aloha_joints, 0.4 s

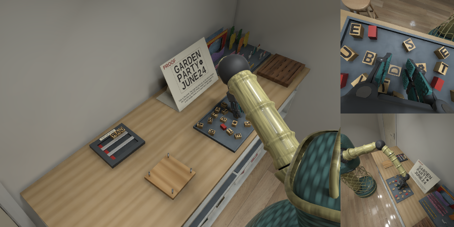R joints 112 17 -40 75 18 -63 129, 631 -722 53, -43 -1 -90, -3 100 1, 38. Torso joints 698. Base. Camera 124 343 1149, 50 -50 -71, -70 -71 1
[1.949, 0.291, -0.700, 1.310, 0.312, -1.092, 2.259, 0.34, 0.698, 0.000, 0.000, 0.000]

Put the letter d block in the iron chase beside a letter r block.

[1.939, 0.289, -0.700, 1.308, 0.312, -1.086, 2.264, 0.20, 0.698, 0.000, 0.000, 0.000]
